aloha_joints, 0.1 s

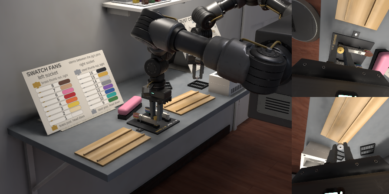R joints 111 30 -131 95 -63 5 -157, 583 -329 111, 13 -16 -98, 77 63 0, 20. L joints 101 0 -124 83 -57 15 81, 548 51 55, 0 0 -100, 100 -4 0, 20. Torso joints 688. Base. Camera -304 1290 743, 55 -75 -37, -81 -59 0
[1.769, 0.003, -2.166, 1.448, -1.001, 0.269, 1.421, 0.18, 1.944, 0.519, -2.294, 1.660, -1.100, 0.086, -2.743, 0.19, 0.688, 0.000, 0.000, 0.000]

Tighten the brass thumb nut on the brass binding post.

[1.796, -0.017, -2.229, 1.462, -0.935, 0.285, 0.921, 0.16, 1.939, 0.517, -2.295, 1.657, -1.097, 0.084, -2.743, 0.00, 0.690, 0.000, 0.000, 0.000]
